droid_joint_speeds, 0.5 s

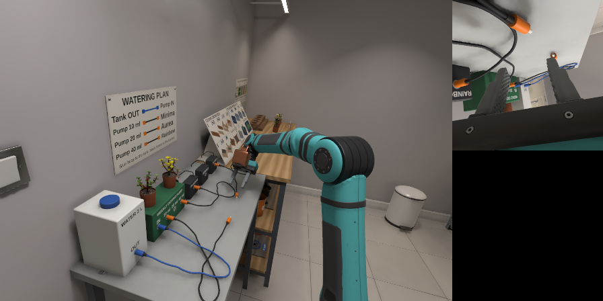R joints 74 13 96 35 107 -136, 338 -542 919, 38 67 -64, -87 49 0, 48. Camera 435 368 1420, -4 -93 -35, -100 2 6

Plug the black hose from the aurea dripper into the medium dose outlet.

[-0.05, 0.04, -0.05, -0.20, 0.03, -0.18, 0.71]
